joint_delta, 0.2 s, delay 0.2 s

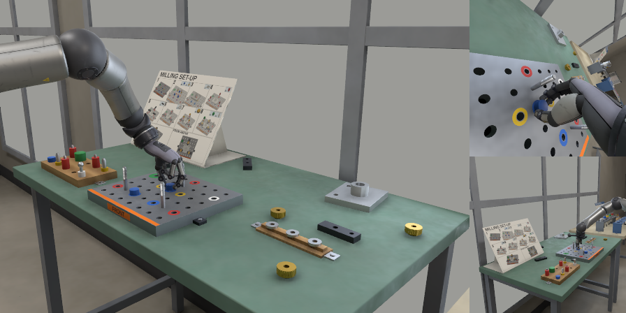R joints 107 36 41 82 76 72 -57, 563 -293 42, -1 0 -100, 26 -96 0, 17, tips 12 24 104, 20 53 105, 6 54 105, -8 36 47. Torso joints 755. Base. Camera -259 -967 421, 83 49 -28, 51 -86 0

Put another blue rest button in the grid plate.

R496498499497499496502494t500502499i500500500m500500500r500500500 B500500500
